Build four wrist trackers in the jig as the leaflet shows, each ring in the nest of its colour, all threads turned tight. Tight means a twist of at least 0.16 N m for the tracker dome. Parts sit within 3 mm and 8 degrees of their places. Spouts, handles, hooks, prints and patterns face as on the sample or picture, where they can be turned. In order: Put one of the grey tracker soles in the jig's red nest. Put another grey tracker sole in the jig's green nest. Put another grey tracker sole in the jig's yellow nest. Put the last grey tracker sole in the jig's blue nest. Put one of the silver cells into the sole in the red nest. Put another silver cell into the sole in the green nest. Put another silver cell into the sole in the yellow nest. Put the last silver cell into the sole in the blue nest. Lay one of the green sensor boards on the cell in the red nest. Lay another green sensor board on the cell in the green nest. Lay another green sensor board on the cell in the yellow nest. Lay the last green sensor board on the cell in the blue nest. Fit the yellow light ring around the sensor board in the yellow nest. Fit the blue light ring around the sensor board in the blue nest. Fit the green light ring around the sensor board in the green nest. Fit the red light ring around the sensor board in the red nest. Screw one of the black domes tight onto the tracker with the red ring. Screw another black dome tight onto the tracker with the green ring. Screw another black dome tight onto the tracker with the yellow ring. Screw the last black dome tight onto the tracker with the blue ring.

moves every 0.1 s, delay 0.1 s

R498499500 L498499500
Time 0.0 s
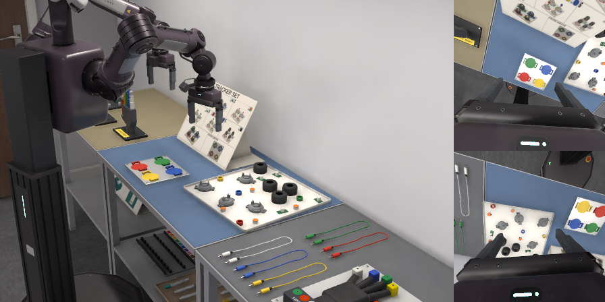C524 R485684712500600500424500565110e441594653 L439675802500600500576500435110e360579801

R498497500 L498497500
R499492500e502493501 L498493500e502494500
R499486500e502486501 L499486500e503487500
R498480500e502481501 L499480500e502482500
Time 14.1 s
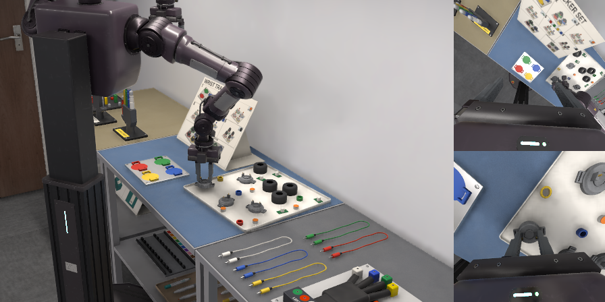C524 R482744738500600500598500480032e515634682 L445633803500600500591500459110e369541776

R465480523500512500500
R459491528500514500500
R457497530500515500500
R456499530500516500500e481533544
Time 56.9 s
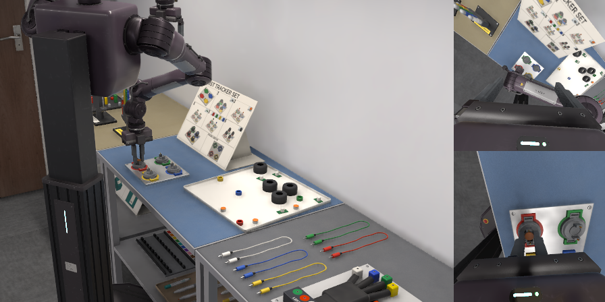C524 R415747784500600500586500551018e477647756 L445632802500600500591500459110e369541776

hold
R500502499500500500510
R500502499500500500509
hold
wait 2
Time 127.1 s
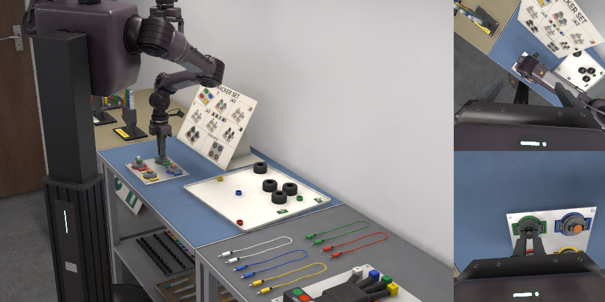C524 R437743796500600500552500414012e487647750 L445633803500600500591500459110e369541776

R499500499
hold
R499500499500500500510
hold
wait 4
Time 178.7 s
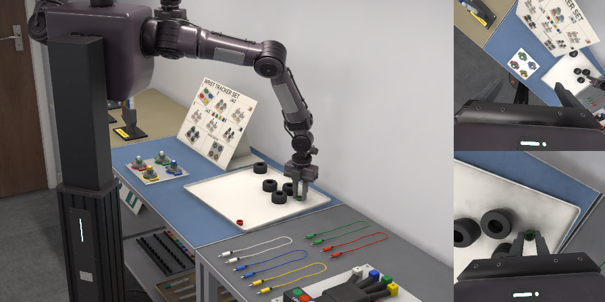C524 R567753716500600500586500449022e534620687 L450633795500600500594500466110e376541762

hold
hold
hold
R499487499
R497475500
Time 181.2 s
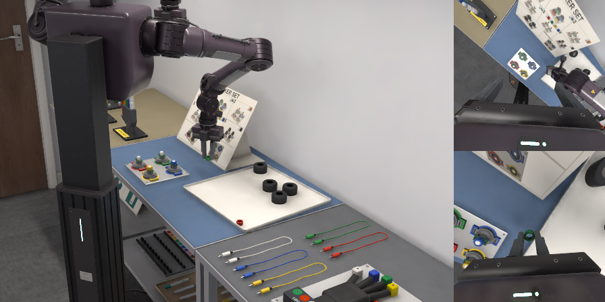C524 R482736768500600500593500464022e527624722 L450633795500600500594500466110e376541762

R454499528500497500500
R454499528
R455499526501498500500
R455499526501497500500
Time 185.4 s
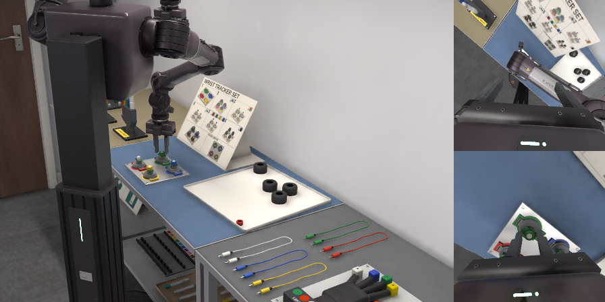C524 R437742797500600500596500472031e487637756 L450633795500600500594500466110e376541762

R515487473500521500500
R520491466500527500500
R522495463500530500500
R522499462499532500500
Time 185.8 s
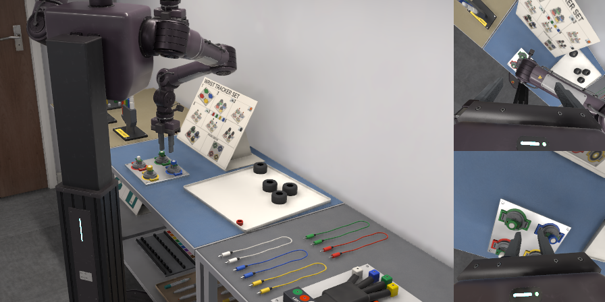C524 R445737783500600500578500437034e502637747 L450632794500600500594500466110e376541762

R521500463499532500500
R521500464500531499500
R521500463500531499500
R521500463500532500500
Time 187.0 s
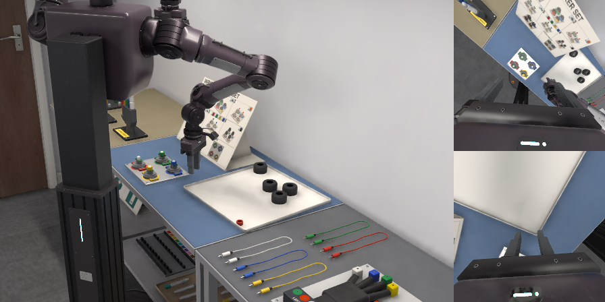C524 R475737735500600500447500415034e531632698 L450633794500600500594500466110e376541762

R521500463500531500500
R521500463500532500500
R521499464500532500500
R521499464500531500500
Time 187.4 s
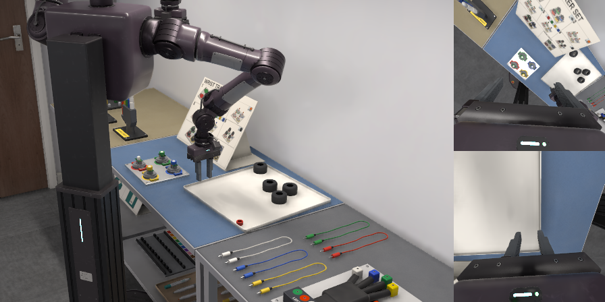C524 R484737721500600500416500445034e533625684 L450633794500600500594500466110e376541762

R521500463500531500500
R521500463500531500500
R521499464500531500500
R521499463500531500500
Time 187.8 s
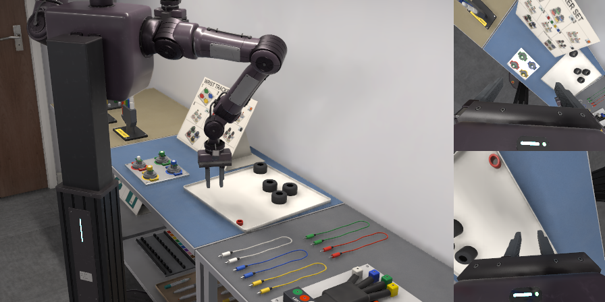C524 R494737705500600500401500490034e532612671 L450632794500600500594500466110e376541762

R521500463500531500500
R521500463500531500500
R521499463500531500500e492481485
R521500464500531500500
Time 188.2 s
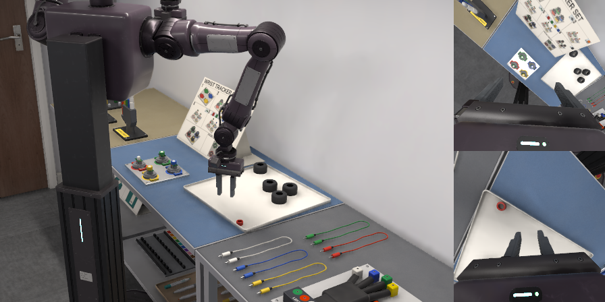C524 R504737689500600500407500537034e530601664 L450633794500600500594500467110e376541762

R521501465500531500500
R518503467500527500500
R514506475500521500500
R509508484500513500500
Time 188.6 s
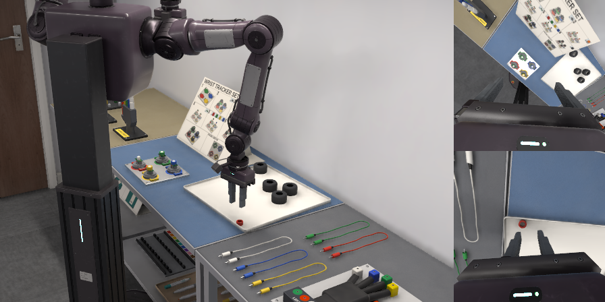C524 R513738674500600500434499575034e527595659 L450632794500600500594500467110e376541762

R504508492500507500500
hold
R499501499
hold
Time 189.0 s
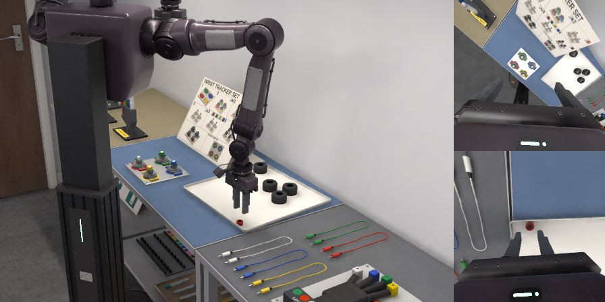C524 R514741672499600500439499579034e528597660 L450633795500600500594500466110e376541762

hold
hold
hold
R498499500
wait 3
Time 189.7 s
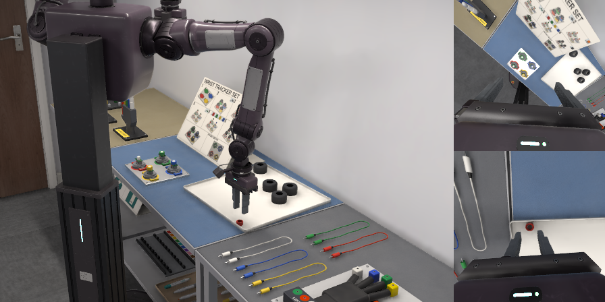C524 R514741672499600500438499579034e528597660 L450633794500600500594500466110e376541762

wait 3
R500506501
R501514503
R501521502500500499500
R500524501
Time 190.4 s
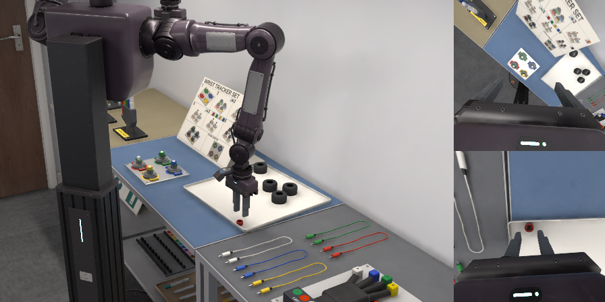C524 R515745673500600500439499579034e529600662 L450632794500600500594500466110e376541762

R499519500
R499510499
R499503499
R498500499
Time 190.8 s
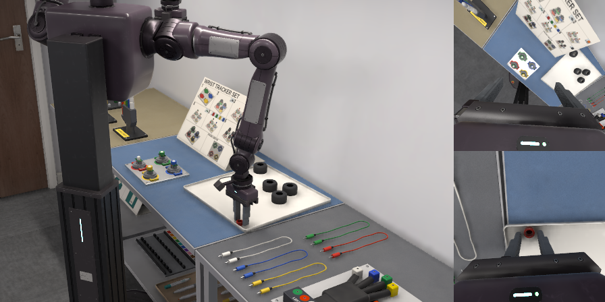C524 R515752673500600500438500579034e531608666 L450633794500600500594500466110e376541762

hold
R499499500500500500466
R499500500
hold
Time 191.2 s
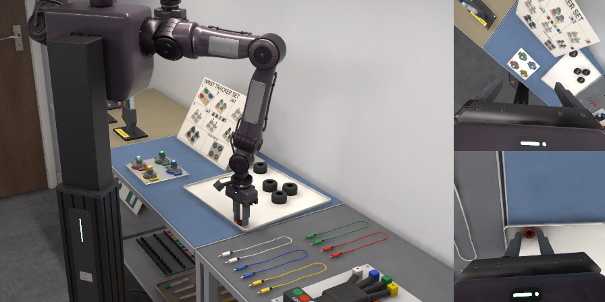C524 R515752673500600500439500579034e531609666 L450632794500600500594500466110e376541762

hold
hold
hold
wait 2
R499487500
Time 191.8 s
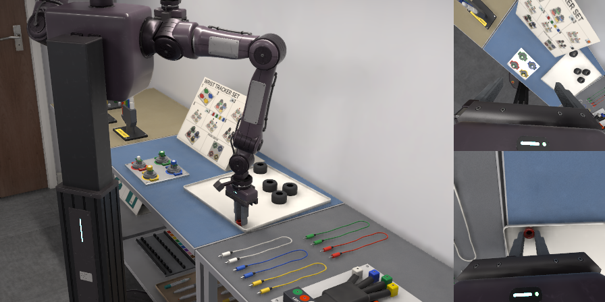C524 R515753673500600500439500579021e531609666 L450633794500600500594500466110e376541762

R498475501
R494467509500496500500
R488465520500492500500
R483473533500487500500
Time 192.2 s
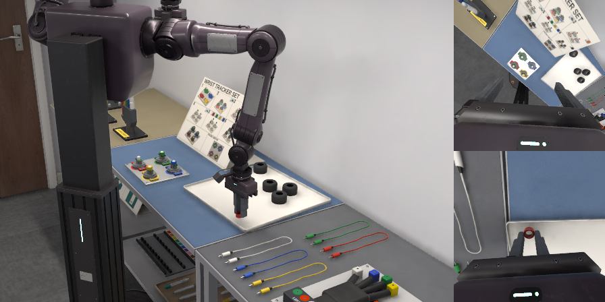C524 R514744675500600500437500577021e529600662 L450633794500600500594500466110e376541762

R478486542500483500500
R476495547500482500500
R475499547500482500500
R475500546500482500500
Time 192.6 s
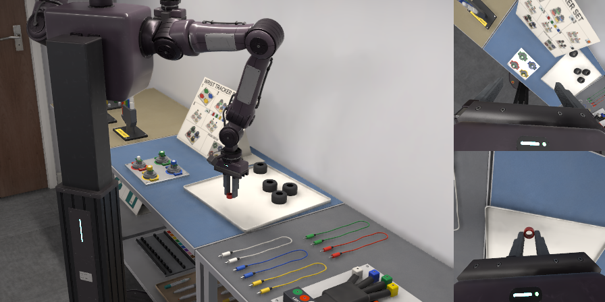C524 R505736692500600500421500561021e529600662 L450632795500600500594500467110e376541762

R474499546500482500500
R473499546500482500500
R472499545500481499500
R472499544500481499500e503534541
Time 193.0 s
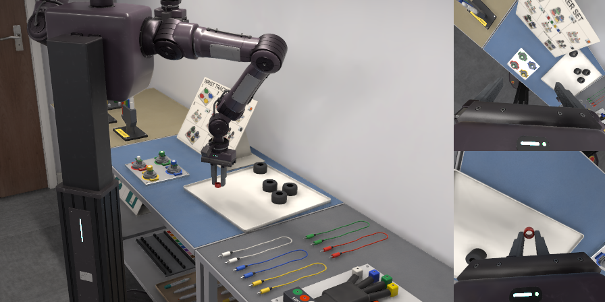C524 R494736712500600500407499537021e533613672 L450633794500600500594500466110e376541762

R470499544500481500500e500532547
R468500542500482500500e496531549
R466500540500481500500e491530550
R464499539500481500500e487527551
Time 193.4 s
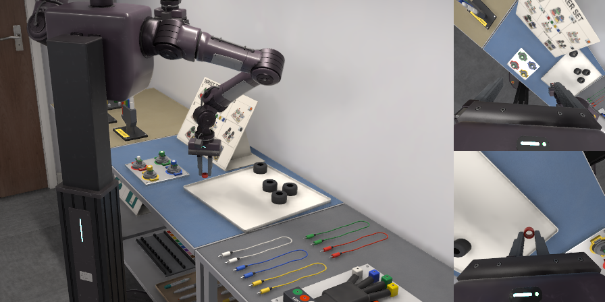C524 R481736732500600500400500508021e533628691 L450633795500600500594500466110e376541762

R463499537500481500500e482524551
R461499536500481500500e478521551
R460499534500482500500e474517550
R458499533500482500500
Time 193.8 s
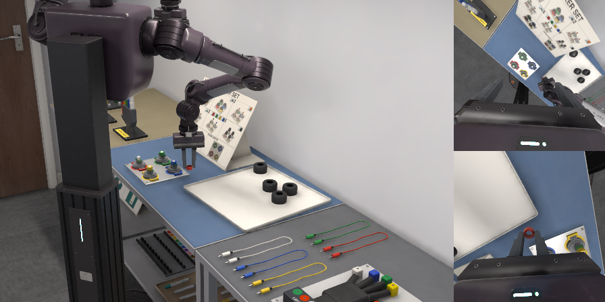C524 R466736749500600500402500479021e525638714 L450633794500600500594500466110e376541762

R457499532500481500500
R456499530501481500500
R455499528501482500500
R454499528500482500500
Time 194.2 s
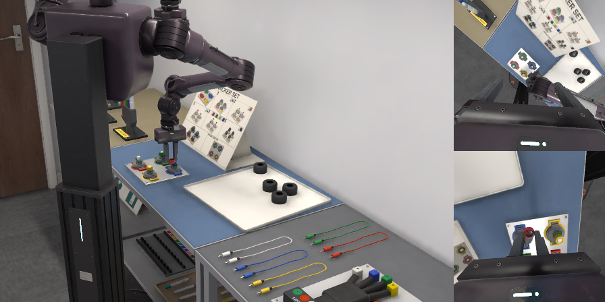C524 R445736765500600500414500449021e507645737 L450633795500600500594500466110e377541762

R455499528500482500500
R456499528501482500500e456498532
R457500527501483500500e456495528
R463501523500485500500
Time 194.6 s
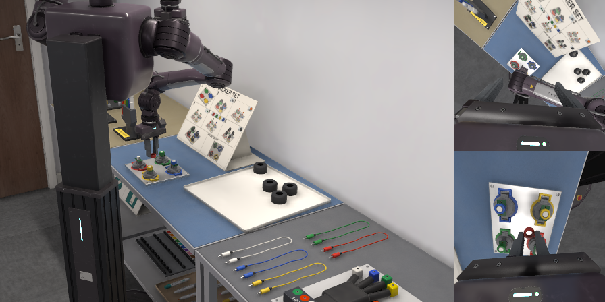C524 R428736776500600500428500430021e492646748 L450633795500600500594500466110e377541762

R470502518500488500500
R481503511501492500500
R491504505501496500500
R497503501
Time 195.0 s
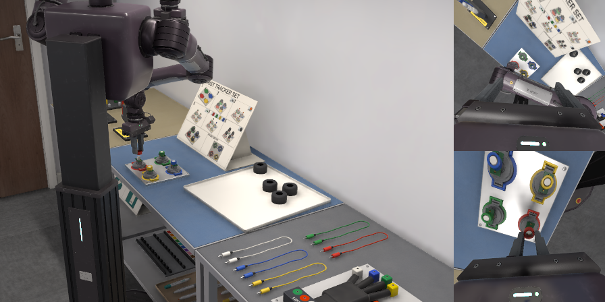C524 R414737784500600500443500418021e478645755 L450633795500600500594500466110e377541762

hold
hold
R500499499
hold
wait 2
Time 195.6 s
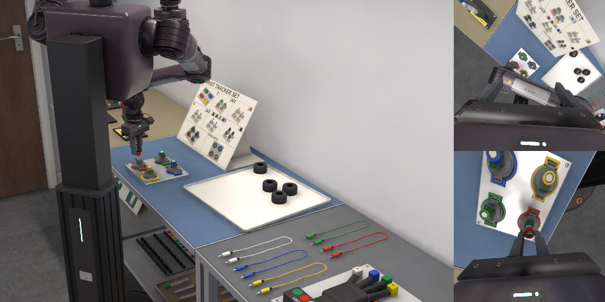C524 R414738785500600500443500418021e476645755 L450633795500600500594500466110e377541762

R501499499
hold
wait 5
R500504499
R500509499
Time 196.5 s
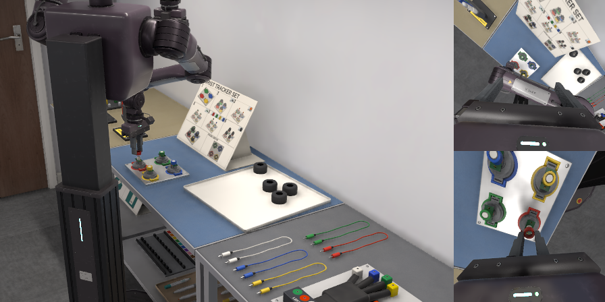C524 R414738785500600500443500418021e477645755 L450632795500600500594500466110e376541762

R499510499
R499508499
R500507499
R500505499
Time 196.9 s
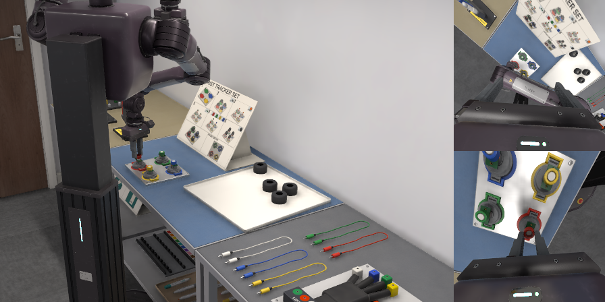C524 R414742785500600500443500418021e476646754 L450632795500600500594500466110e376541762

hold
hold
R500500499500500500510
hold
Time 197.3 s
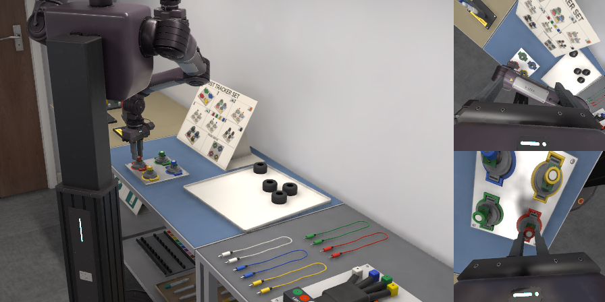C524 R414743785500600500443500418021e475647754 L450632795500600500594500466110e377541762

hold
hold
hold
hold
R499493499
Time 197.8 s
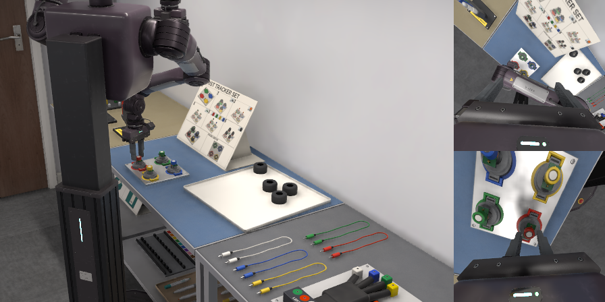C524 R414744785500600500443500418031e475647754 L450633795500600500594500466110e377541762

R502486498500500500532
R516484493500504500500
R532486486500508500500
R544491481500510500500
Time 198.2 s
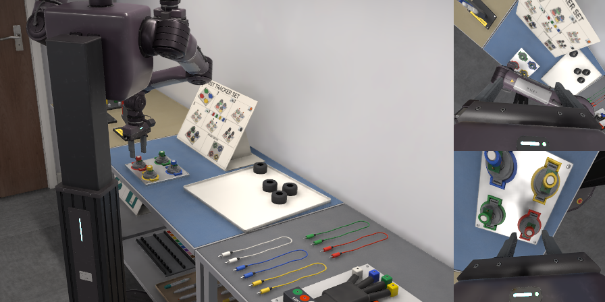C524 R417739783500600500442500419059e480646754 L450632795500600500594500466110e376541762

R549496479500511500500e548495479
R551499479500512500500e547493475
R550499479500512500500
R550499480500512500500
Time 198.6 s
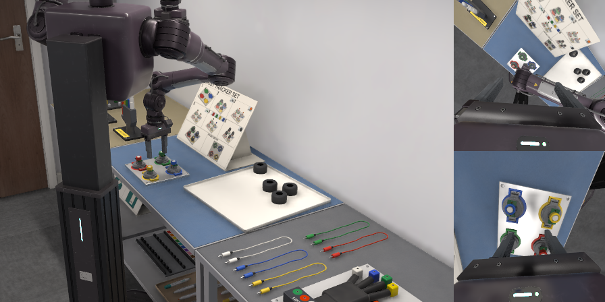C524 R438737775500600500429500430063e500644744 L450633794500600500594500466110e376541762

R550500482500512500500
R551500485500512500500
R552500488499512500500
R553500492499513500500e525484470
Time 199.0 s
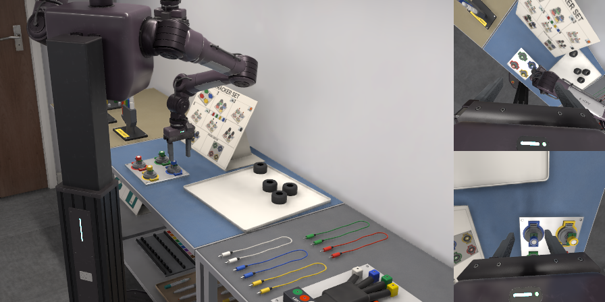C524 R460737768500600501417500444063e517640729 L450632794500600500594500466110e376541762

R553499496500513500500e521483472
R553499499500512499500e516485476
R552499502500512499500
R552499506500512500500
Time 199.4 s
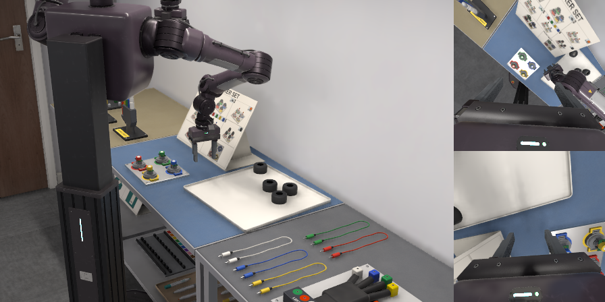C524 R484737766500600500408500461063e527633716 L450632794500600500594500466110e376541762

R553499509500512500500
R552499512500512500500
R551499513500512499500
R551500513500512499500
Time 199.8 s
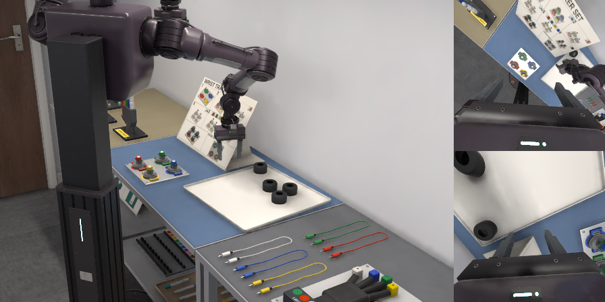C524 R508737769499600500402499479063e530629710 L450633794500600500594500466110e376541762

R549501512500512500500
R542502510501510500500e498498511
R533505508501508499500e496501513
R521506506500505499500
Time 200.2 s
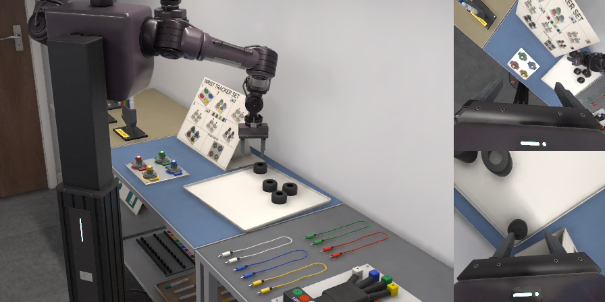C524 R529738775499600500400499496063e530628712 L450633795500600500594500466110e376541762

R509507502
R502505499
hold
hold
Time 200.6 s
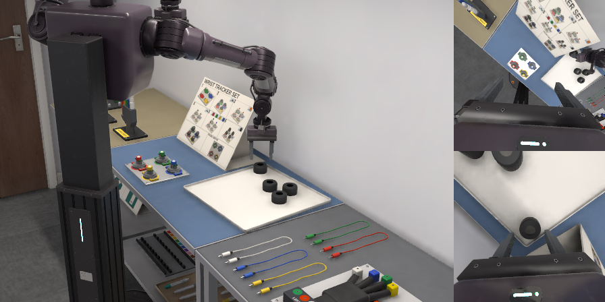C524 R536741776500600500400500500063e528630715 L450633795500600500594500466110e376541762

hold
hold
R498498500
R497498500
hold
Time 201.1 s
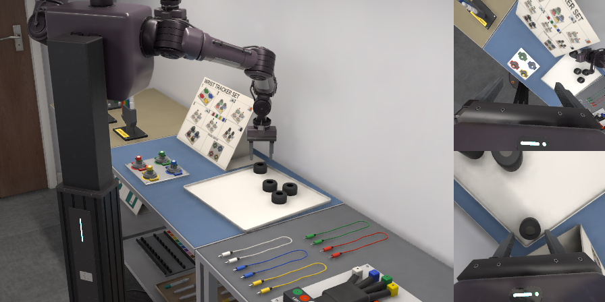C524 R535741776500600500400500500063e528630715 L450632794500600500594500466110e376541762

hold
hold
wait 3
R499505500
R499512500
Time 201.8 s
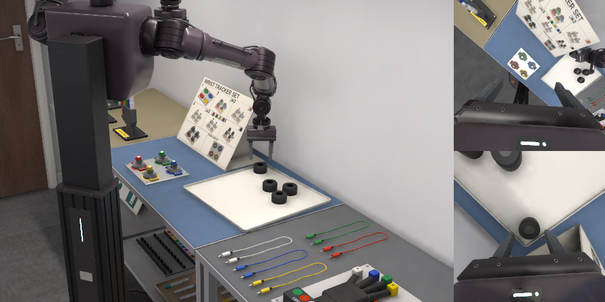C524 R535741777500600500400500500063e528630715 L450632794500600500594500466110e376541762

R498517499
R498519499
R498515499
R499508499
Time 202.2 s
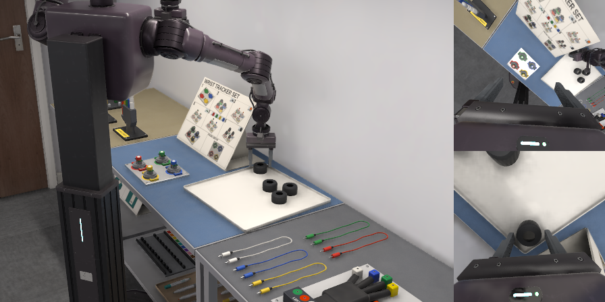C524 R535749777500600500400500500063e526634718 L450633795500600500594500466110e376541762

hold
hold
R500498499501501500460
R499499499501501500460
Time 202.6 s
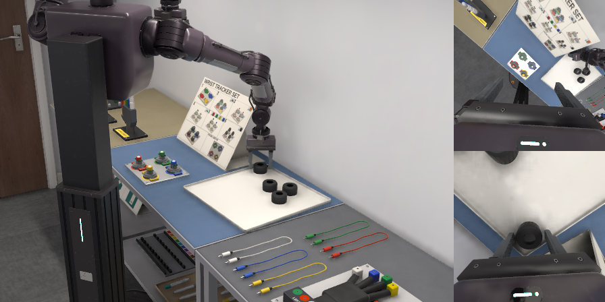C524 R535751777500600500400500501063e525635718 L450632794500600500594500466110e376541762

R499499499500500500460
hold
R499498500500500499460
R499499499500500499490
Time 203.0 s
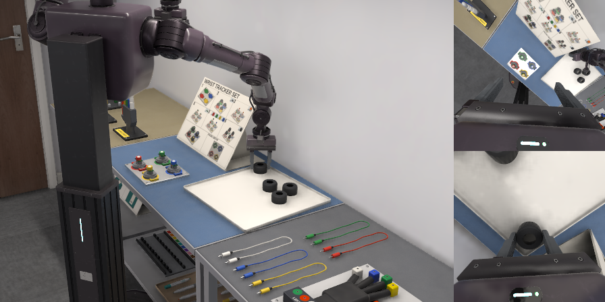C524 R535751777500600500400500501053e525635718 L450633794500600500594500466110e376541762

R499499499500500500490
R499499499500500500490
hold
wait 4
R498487499
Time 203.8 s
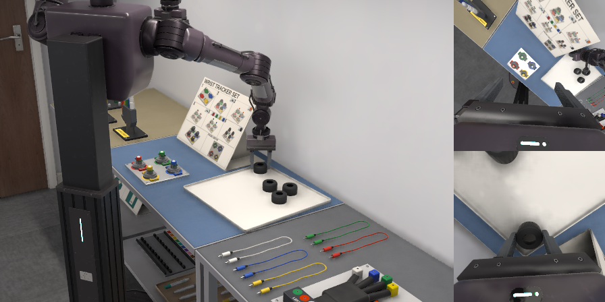C524 R535751777500600500400500501053e525635718 L450633794500600500594500466110e376541762

R497475498500498500500
R489466495500487500500
R479465490500474500500
R471473486500463500500
